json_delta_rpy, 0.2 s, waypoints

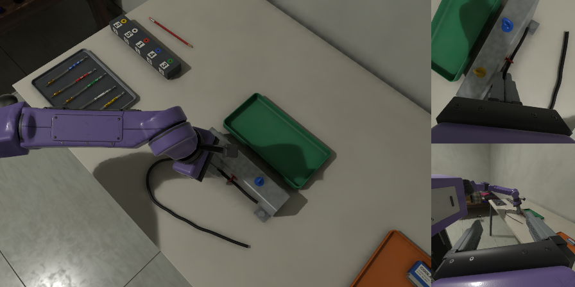R 457 -108 1114, -27 96 -8, 91 28 29, 94. L 490 549 848, 42 -1 -91, -44 -87 -20, 6. Camera 446 300 1516, 7 42 -90, 100 -7 4

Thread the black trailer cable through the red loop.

{"right": {"position": {"x": -0.1, "y": -0.3, "z": 0.1}}, "left": {"position": {"x": -1.7, "y": -1.7, "z": -0.2}, "rotation": {"roll": 0.0, "pitch": 0.1, "yaw": -0.5}, "grip": 0.15}}
